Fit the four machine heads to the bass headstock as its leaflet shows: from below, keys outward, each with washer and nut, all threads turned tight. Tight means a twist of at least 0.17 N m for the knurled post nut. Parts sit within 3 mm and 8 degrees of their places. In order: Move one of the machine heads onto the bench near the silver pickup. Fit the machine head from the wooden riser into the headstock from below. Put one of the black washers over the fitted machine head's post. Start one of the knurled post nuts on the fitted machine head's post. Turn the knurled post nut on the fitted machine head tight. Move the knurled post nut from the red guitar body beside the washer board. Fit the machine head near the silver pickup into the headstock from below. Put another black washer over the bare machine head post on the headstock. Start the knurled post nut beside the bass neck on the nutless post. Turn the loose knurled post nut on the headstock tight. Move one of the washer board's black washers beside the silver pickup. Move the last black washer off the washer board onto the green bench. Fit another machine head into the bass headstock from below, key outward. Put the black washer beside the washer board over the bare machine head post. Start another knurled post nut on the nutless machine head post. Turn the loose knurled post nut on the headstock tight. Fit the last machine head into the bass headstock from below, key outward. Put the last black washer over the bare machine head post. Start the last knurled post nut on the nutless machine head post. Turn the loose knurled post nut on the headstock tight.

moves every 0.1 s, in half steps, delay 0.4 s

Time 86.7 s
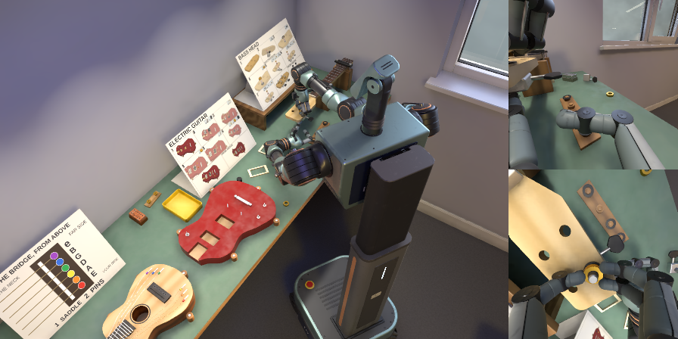C548 R536839643503600500539499408017t500481629i512516630m488514630e581783578 L549855623587505548548509413056t500472607i512397629m488400631e513813526

hold
Li500496496
Li500494494
R501500496500512500500 Li500495495
R501500496500552500500 Li500497497
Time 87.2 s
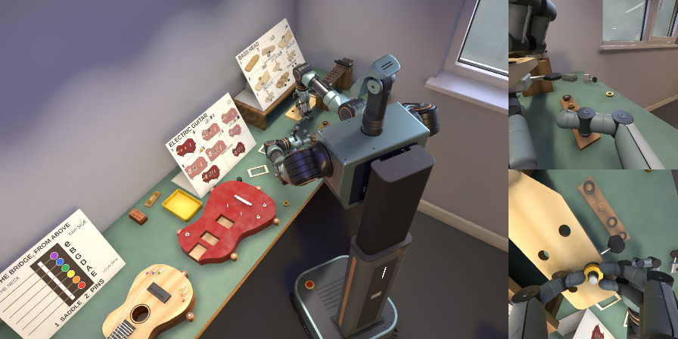C548 R536839643500600500540500408017t500481629i512516630m488514630e582785578 L549854622587505548548509413056t500472607i512396628m488400631e513813526

R501498498500592500500 Li500498498
R501498498500612500500 Li500499499
R501500496500612500500
R501500496500614500500 Li500499498
R501500496500614500500 Li500499498
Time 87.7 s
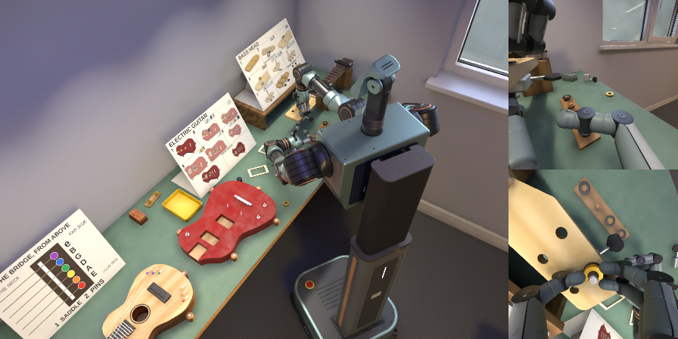C548 R536839643500600500525500403017t500481629i512516630m488514630e582785578 L549855622587505548548509413057t500472607i512396628m488400631e513813526

R501500496500616500500m500498500 Li500500499
R501500496500616500500
R501498496500616500500 Li500498499
R501498496500612500500 Li500502503
R501500496500616500500 Li500506506
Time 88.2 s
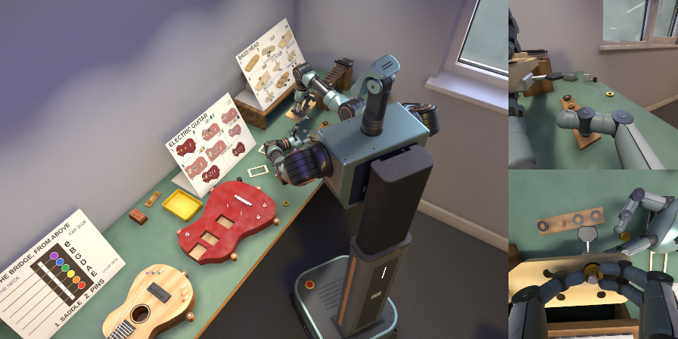C548 R536839643500600500430500428017t500481629i512516630m488514630e582785578 L549854623587505548548509413055t500472607i512399629m488400631e513813526

R499500496500614500500
R499498496500616500500 Li500506505
R501498496500614500500 Li500502501
R501498496500616500500 Li500495495
R501498496500616500500 Li500494494
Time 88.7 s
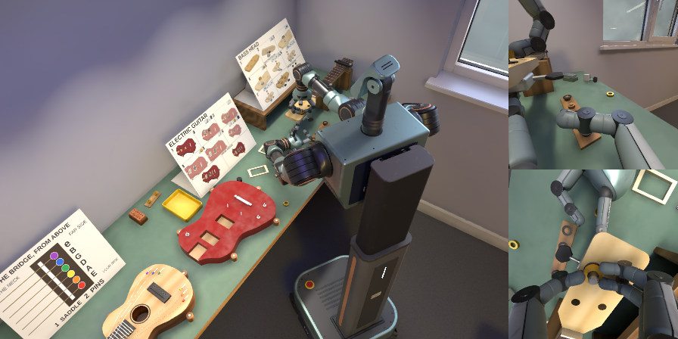C548 R536839643500600500403500524017t500481629i512515630m488514630e582785578 L549854623587505549548509413055t500472607i512399631m488400631e513813526

R501498496500616500500 Li500498497
R499498496500612500500 Li500499498
R499498496500612500500 Li500497498
R499498496500614500500 Li500495496
R501498496500616500500 Li500498499
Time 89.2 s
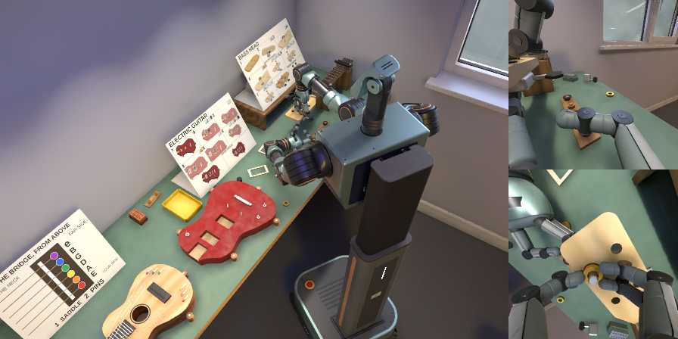C548 R536839643500600500474500597017t500481629i512515630m488514630e582785578 L549855622587505549548509413055t500472607i512400631m488400631e513813525

R501500496501614498500
R501500496501616498500 Li500501501
R499498496500614500500 Li500502502
R501500496500616500500 Li500502502
R501500498500614500500
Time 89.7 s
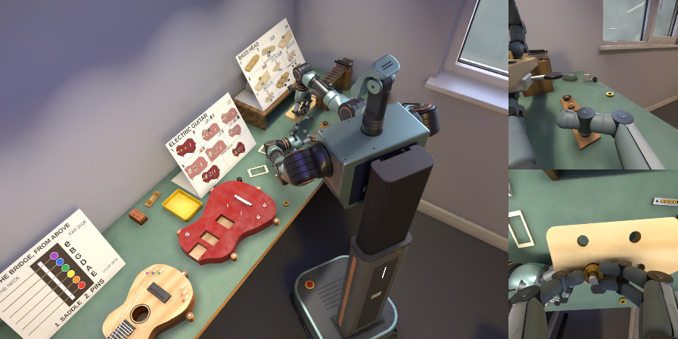C548 R536839643500600500570500572017t500481629i512515630m488514630e582785578 L549854622587505548548509413055t500472607i512399630m488400631e513813526

R501500496500614500500
R501500496500606500500
R501498496500564500500 Li500501500
R501498496500524500500 Li500497497
hold
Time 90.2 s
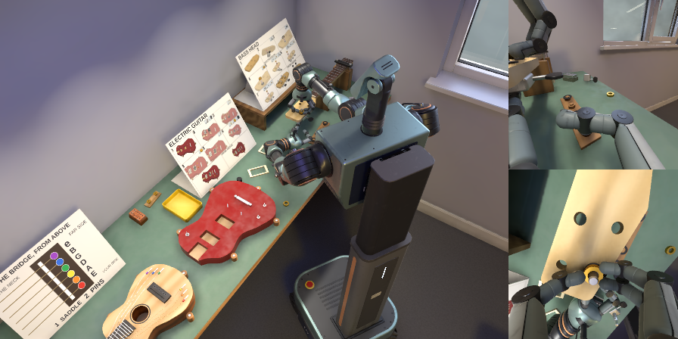C548 R536839643500600500597500476017t500481629i512516630m488514630e582785578 L549854623587505549548509413055t500472607i512400632m488400631e513813526

Li500498498
Li500499498
Rt500502500i500497499 Li500498498
Rt500501500i500499500m500499500
R501498496500488500500t500499500i500501500m500501500 Li500499500
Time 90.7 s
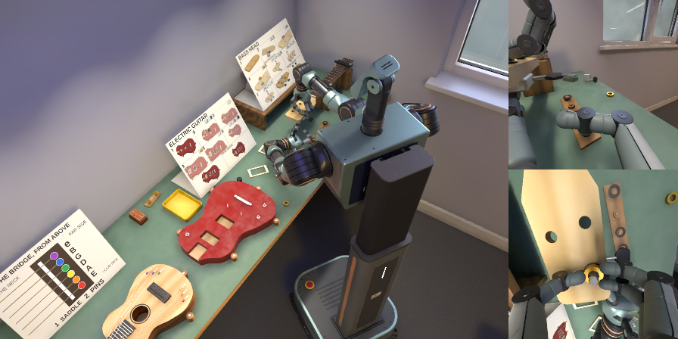C548 R536839643500600499573500432017t500481629i512516630m488514630e582785578 L549854623587505548548509413055t500472607i512400631m488400631e513813526

R501498496500448500500t500497500i500502500m500503500 Li500502502
R501500496500410500500t500496500i500504500m500504500 Li500504504
R503498497502392501500m500504500
R503496497502386501500
R503496497500388500500 Li500501501
